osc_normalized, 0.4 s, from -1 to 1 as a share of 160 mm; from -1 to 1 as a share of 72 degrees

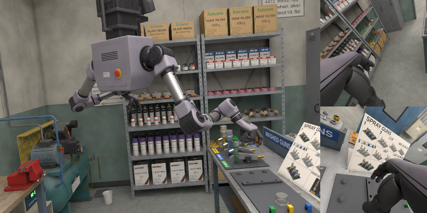R 353 -518 185, 0 0 -100, 18 -98 0, 58, tips 15 10 124, 24 83 125, 5 83 125, -11 40 66, -27 38 60. L 401 362 323, 0 0 -100, -100 0 0, 96, tips 15 12 123, 26 -105 124, 5 -106 125, -16 -106 122, -40 -102 103. Base. Camera -932 -1012 583, 76 64 -13, 64 -77 -8

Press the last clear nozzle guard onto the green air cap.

[-0.390, -0.390, -0.186, 0.000, 0.000, 0.000, -0.22, 0.000, 0.000, 0.000, 0.000, 0.000, 0.000, 0.000, 0.000, 0.000, 0.000, 0.000, 0.000, 0.000, 0.000, 0.000, 0.000, 0.000, 0.000, 0.000, 0.000, 0.000, -1.00, 0.000, 0.000, 0.000, 0.000, 0.000, 0.000, 0.000, 0.000, 0.000, 0.000, 0.000, 0.000, 0.000, 0.000, 0.000, 0.000, 0.000, 0.000]
